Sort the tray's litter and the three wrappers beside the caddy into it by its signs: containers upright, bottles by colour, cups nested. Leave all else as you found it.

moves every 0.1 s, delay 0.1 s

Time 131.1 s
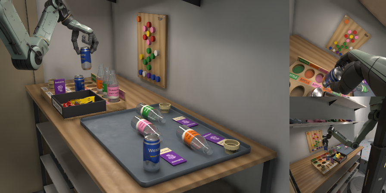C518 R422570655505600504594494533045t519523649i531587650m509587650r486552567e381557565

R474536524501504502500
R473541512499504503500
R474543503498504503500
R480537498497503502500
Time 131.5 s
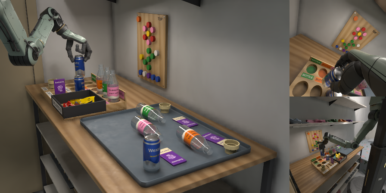C518 R409587662502600502596498527045t519523649i531587650m509587650r486552567e376556566

R486526497498502502500
R493513498
R498504499
hold
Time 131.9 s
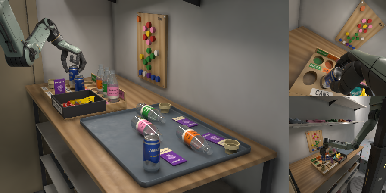C518 R406594661500600500597500525045t519523649i531587650m509587650r486552567e374557566

hold
hold
R500502500500500499500
R500503501500500498500
R500505501501500498500
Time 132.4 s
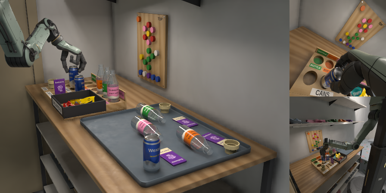C518 R406595661501600500597499525045t519523649i531587650m509587650r486552567e374557565

R500506501t502511498m499494498
R501509499500500500500
R501512499
R500514500
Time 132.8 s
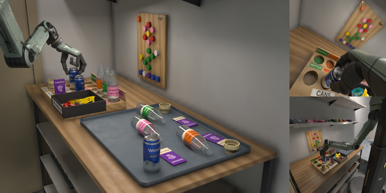C518 R406598662502600501597498525045t520523649i531587650m508586650r486552567e374558564

R500514500
R500509500
hold
hold
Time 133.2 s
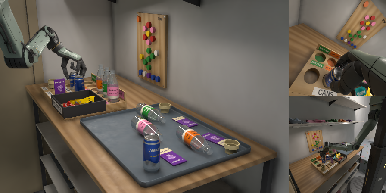C518 R406603662502600501597498525045t520523649i531587650m508586650r486552567e374558564

hold
Rt500505500i499497500m500498500
R500499499t500500501i500499500m500499500
Rt500499500i500501500m500501500
R500499500
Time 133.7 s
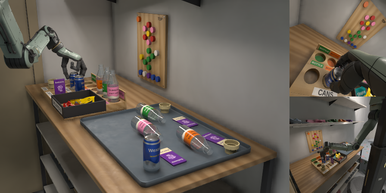C518 R406603662502600501597498525048t520521649i531588650m508587650r486552567e374558564

Rt500500499i500502500m500501500
R500499500t500499500m500501500
Rt500495500i500505500m500506500r500500501
Rt500493500i500508500m500510500r500498505
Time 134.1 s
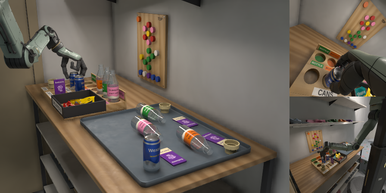C518 R406603662502600501597498525052t520519649i531590650m508590650r486552567e374558564

Rt500495500r501496508
Rr501497508
R500495500m500501500r500499507
R500488500t500501500m500499500r500500505
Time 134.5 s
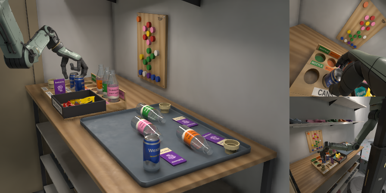C518 R406601662502600501597498525064t520514649i531597650m508598650r486549577e374558564

R501479498t500498500i500502500m500502500
R502472494
R509471482i500502500
R517475467500500501500
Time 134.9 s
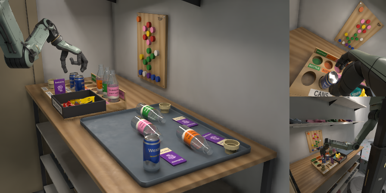C518 R408591658502600501597498525068t520513649i531599650m508600650r487548579e375559563

R523484457
R525491453499500501500
R525495452498500501500
R525497452498500501500
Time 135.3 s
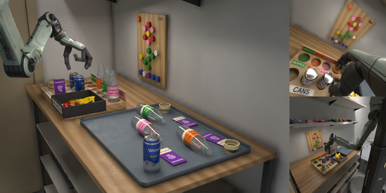C518 R418585638500600501597499526068t520512649i531599650m508600650r487548579e379566549

R526499452499500501500
R526500451499499501500
R525499451499499501500
R525499452499500501500
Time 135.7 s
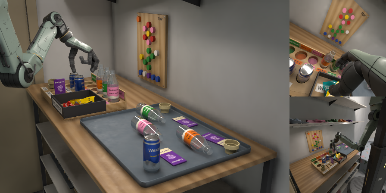C518 R429585616498600501596501527068t520512649i531599650m508600650r487548579e381572534

R525500453499500501500
R525500452498500501500
R525500452
R525500452
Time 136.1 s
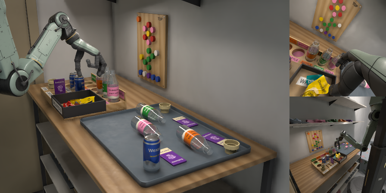C518 R442585592496600499596504527068t520512649i531599650m508600650r487548579e380575521

R524500452499500501500
R524500453
R525500453499501500500
R525500452
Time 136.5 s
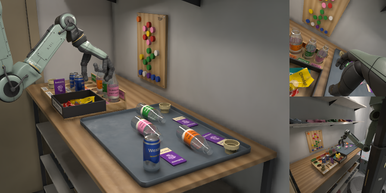C518 R453585571495600499596505527068t520512649i531599650m508600650r487548579e378576512

R525500452
R524501452499501500500
R524500452
R525500452
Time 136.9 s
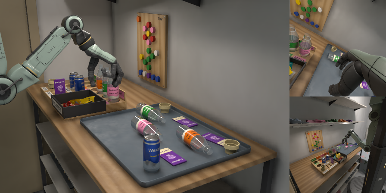C518 R462585552495600499596506526068t520512649i531599650m508600650r487548579e376576508

R525501453
R524502453499501499500
R524501452
R524501452499501499500
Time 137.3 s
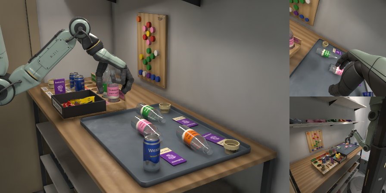C518 R473585531495600499596505526068t520512649i531599650m508600650r487548579e379576507

R524501452
R524502452
R524502452499500498500
R524502452
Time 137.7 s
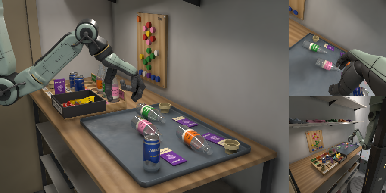C518 R484586509496600499597504526068t520512649i531599650m508600650r487548579e387575505

R523502452500501499500
R523502452500501499500
R523504452500500498500
R523505452
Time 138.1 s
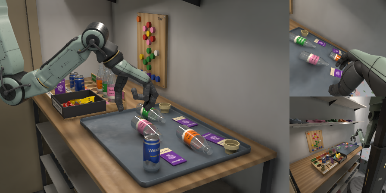C518 R496588485498600500597502525068t520512649i531599650m508600650r487548579e397572498

R523508453499500498500
R522511455
R518513462500500499500
R513514473
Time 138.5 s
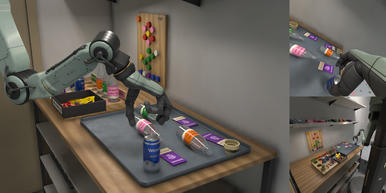C518 R505593466499600501597501526068t520512649i531599650m508600650r487548579e406569490

R507510486
R502503496
hold
hold
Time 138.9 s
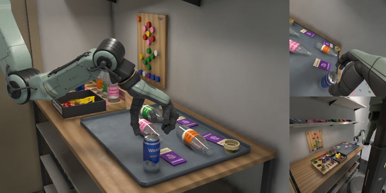C518 R506594464500600500597500526068t520512649i531599650m508600650r487548579e407568488

R500507501
R501514501500501499500t500502500i500498500m500498500
R501516501t500506500i500495500m500495500
R500516501m500495500
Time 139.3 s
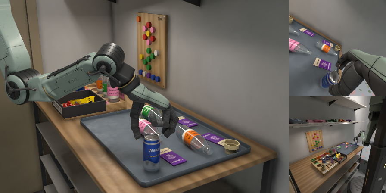C518 R507600464500600500597500525062t520516649i531596650m508597650r487548579e406569489

R499515501i500495500m500495500
R500514500t500504500i500495500m500495500
R500508500i500495500m500495500
Rt500504500i500495500m500495500
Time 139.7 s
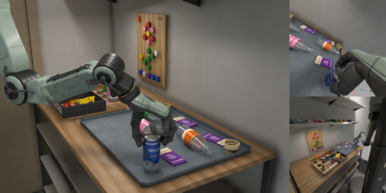C518 R506605464501600500597499525051t520520649i531590650m508591650r487548579e404569490

Rt499504500i500495500m500495500
Rt499504500i500495500m500495500
Rt500499500i500499500m500495500
Rt501503499i500499499m500499499
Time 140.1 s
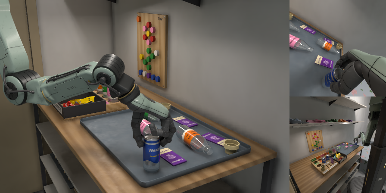C518 R506605464501600500597499525048t519520649i531587650m508586650r487548579e404569490

Rt501508499i499498500m500498499r500500498
Rt501513498i499496499m500497498r500500496
R500499500t500511499m500496499
R500492500i500494499m500494499r500500496
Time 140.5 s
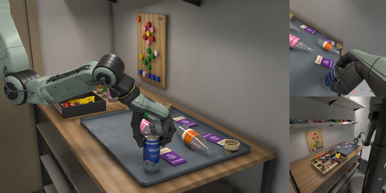C518 R506605464501600500597499525045t520523648i531587650m508587650r487549576e404569490

R499483502t500510499r500500497
R493476512499500500500r500500497
R487473524r500501497
R481475535499500501500
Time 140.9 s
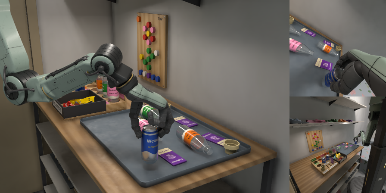C518 R503595470501600499597499525045t519522649i531586650m508587650r487549572e403570492

R476481541499501502500r500501497
R474486544
R474488544500500502500t501511498i499495499r500501497
R474490545
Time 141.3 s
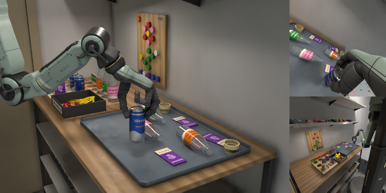C518 R492588488499600497597501524045t519522649i531586650m508587650r487550569e394573500

R474491546499500502500
R474491545r500501499
R474491545
R474492545500499501500
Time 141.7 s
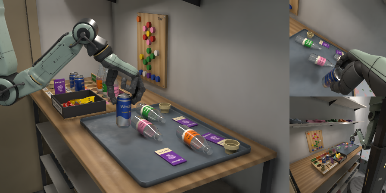C518 R481583508498600496597503524045t519523648i531587650m508587650r486551567e384575505

R474492545500499502500
R474492545
R474493545
R474493544500499501500
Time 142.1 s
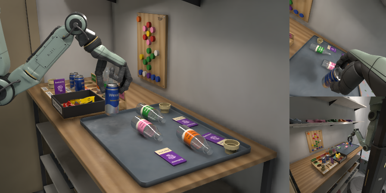C518 R469580528497600495597504524045t520523648i531587650m508587650r486551567e377576507

R474493543
R475494542
R476494541501499501500
R476494541501498500500
